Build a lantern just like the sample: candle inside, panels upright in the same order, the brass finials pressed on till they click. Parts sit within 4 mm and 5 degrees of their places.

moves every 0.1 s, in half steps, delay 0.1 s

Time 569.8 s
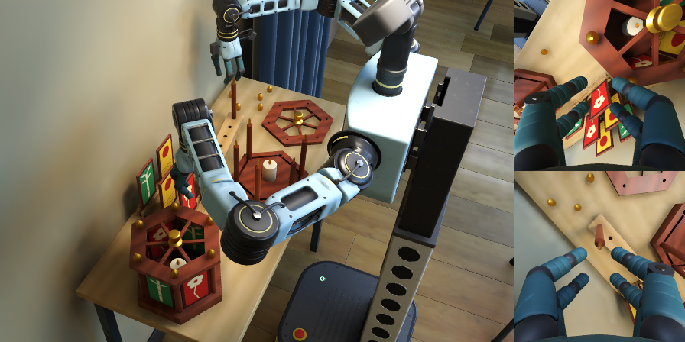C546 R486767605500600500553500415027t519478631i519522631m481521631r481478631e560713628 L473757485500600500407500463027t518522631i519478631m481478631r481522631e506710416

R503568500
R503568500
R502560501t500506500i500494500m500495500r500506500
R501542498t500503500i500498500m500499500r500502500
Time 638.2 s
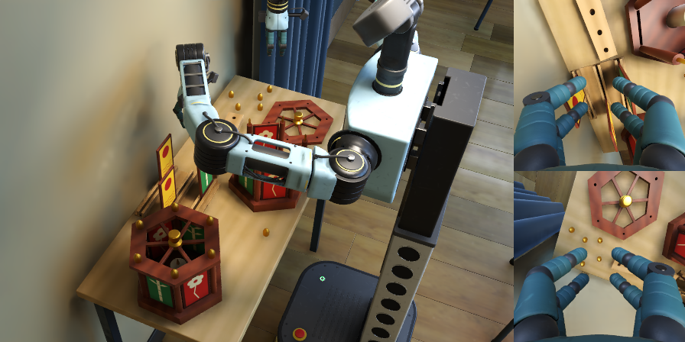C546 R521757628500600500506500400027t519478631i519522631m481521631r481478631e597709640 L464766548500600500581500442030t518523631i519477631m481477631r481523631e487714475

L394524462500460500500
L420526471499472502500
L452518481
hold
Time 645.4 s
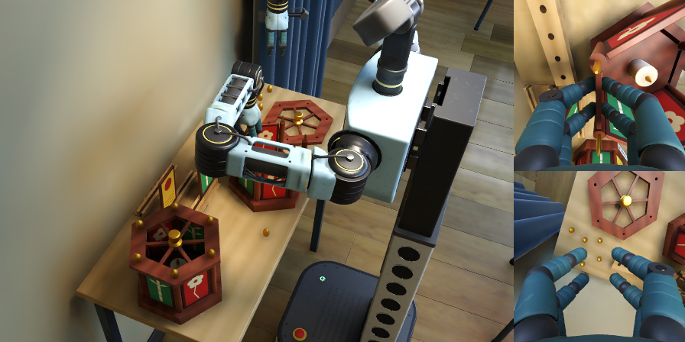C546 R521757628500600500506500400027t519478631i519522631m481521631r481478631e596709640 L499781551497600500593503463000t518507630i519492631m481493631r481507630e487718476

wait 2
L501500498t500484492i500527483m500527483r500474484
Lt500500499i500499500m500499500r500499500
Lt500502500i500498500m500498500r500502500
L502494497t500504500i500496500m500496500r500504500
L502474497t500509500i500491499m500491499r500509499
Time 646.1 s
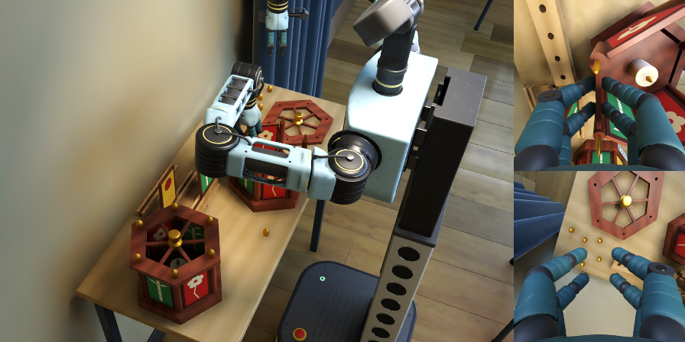C546 R521757628500600500506500400027t519478631i519522631m481521631r481478631e596709640 L499781551497600500593503463003t518509630i519490631m481490631r481509631e487718476

L500448497t500511501i500490500m500490500r500511500
L494418491t500507501i500493500m500493500r500508500
L483402483i500497500r500504501
L458410463
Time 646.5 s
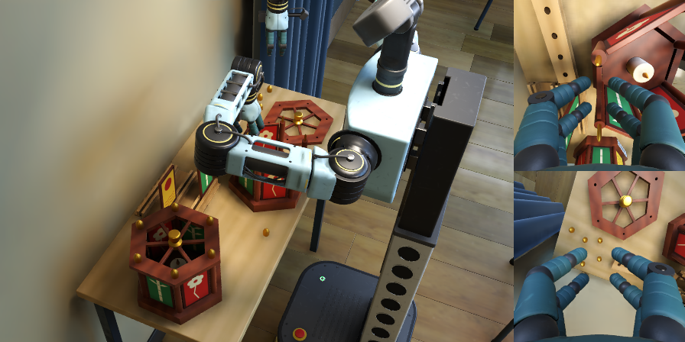C546 R521757628500600500506500400027t519478631i519522631m481521631r481478631e596709640 L499775550497600500593503463021t518519631i519481631m481481631r481518631e487715475

L428430442
L404460425
L390484413500500497500
L385506409
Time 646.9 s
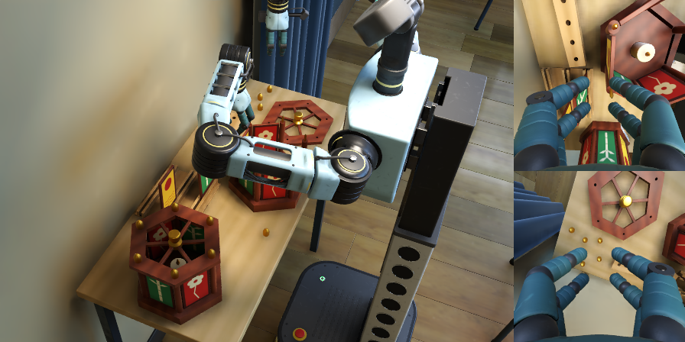C546 R521757628500600500506500400027t519478631i519522631m481521631r481478631e596709640 L490763544497600500593503463022t518519631i519481631m481481631r481520631e487711467

L382518407
L384526408e506512433
L382530407500500500500
L384530408500502500500
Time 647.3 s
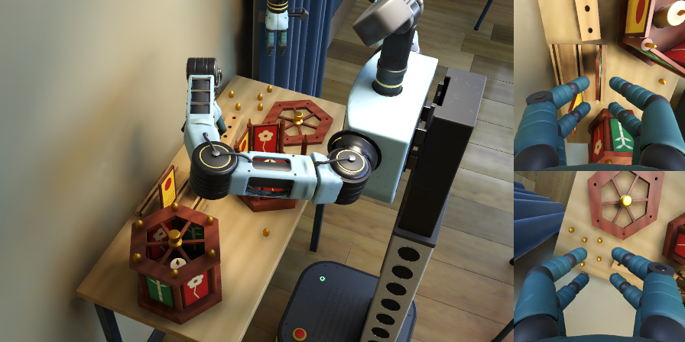C546 R521757628500600500506500400027t519478631i519522631m481521631r481478631e597709640 L472765531499600500593501463022t518519631i519481631m481481631r481519631e487714455

L389530412
L406526424500500500500
L428522442500500500500
L456514462
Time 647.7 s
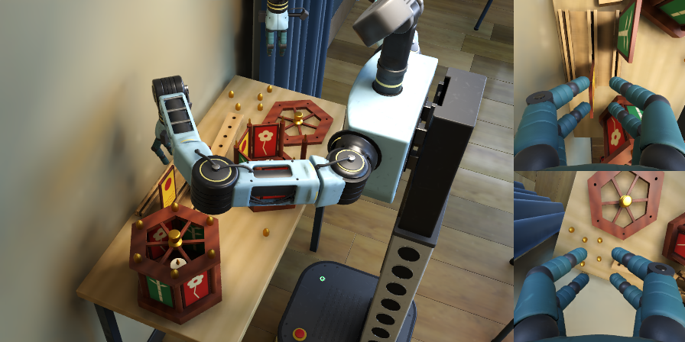C546 R521757627500600500506500400027t519478631i519522631m481521631r481478631e597709640 L455769518500600501593501462022t518519631i519481631m481481631r481519631e488716448

L478506479
hold
hold
hold
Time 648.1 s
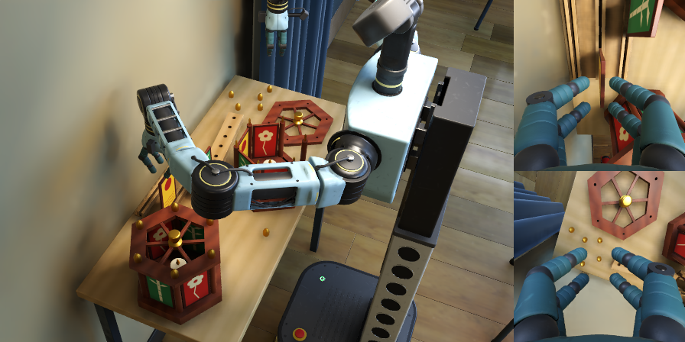C546 R521757627500600500506500400027t519478631i519522631m481521631r481478631e597709640 L449771513500600501593500462022t518519631i519481631m481481631r481519631e488717447

hold
L507520497
L511540495t500495500i500504500m500505500r500495500
L511554495
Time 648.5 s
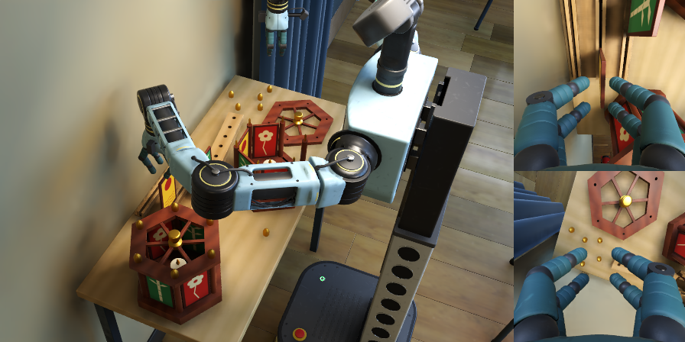C546 R521757627500600500506500400027t519478631i519522631m481521631r481478631e596709640 L449772513499600500593501462022t518519631i519481631m481481631r481519631e488717447

L507556497t500495500i500504500m500505500r500494500
L502542497t500495500i500504500m500505500r500494500
L502526497500500500500t500495500i500504500m500505500r500494500
Lt500495500i500504500m500505500r500494500
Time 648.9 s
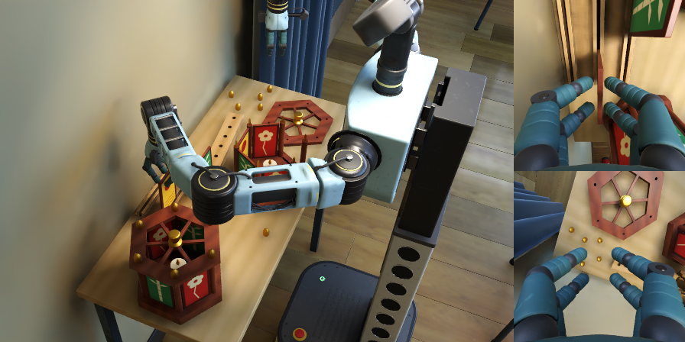C546 R521757627500600500506500400027t519478631i519522631m481521631r481478631e596709640 L450780513500600500593501462010t518512631i519485631m481487631r481513631e488720446

Lt500495500i500504500m500505500r500494500
Lt500495500i500504500m500505500r500494500
Lt500500499i500504501m500500499r500499500
Lt500493496i500510495m500512494r500488494
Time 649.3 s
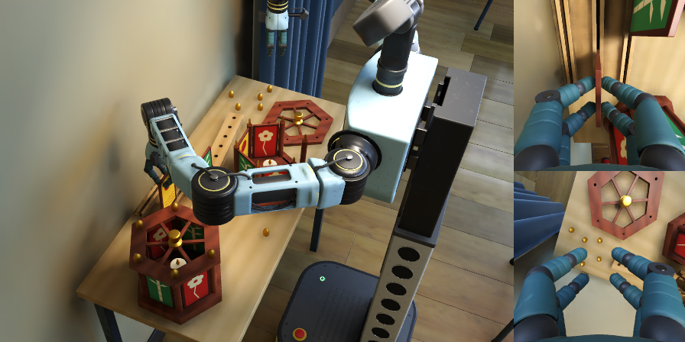C546 R521757627500600500506500400027t519478631i519522631m481521631r481478631e597709640 L450781513500600500593501462003t518508632i519489631m481489632r481508632e488721446

Lt500480488i500529482m500532480r500470480
L501496498t500470479i500542464m500544463r500457462
L503478500t500468476i500543460m500545458r500456457
L503454500t500469477r500456457
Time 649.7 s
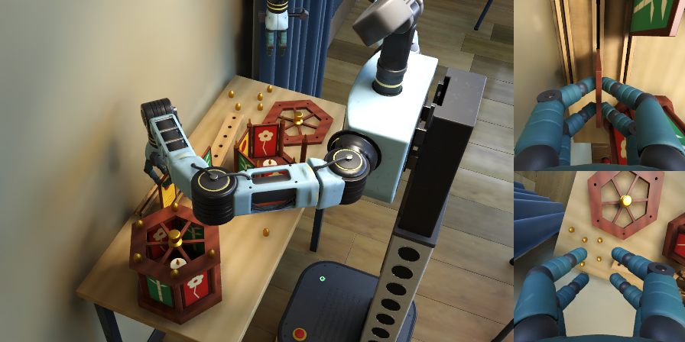C546 R521757627500600500506500400027t519478631i519522631m481521631r481478631e596709640 L450781513500600500593500462000t518506630i519491630m481492631r481507631e488721446

L504420498
L506390499t500470478
L512368501
L522356503
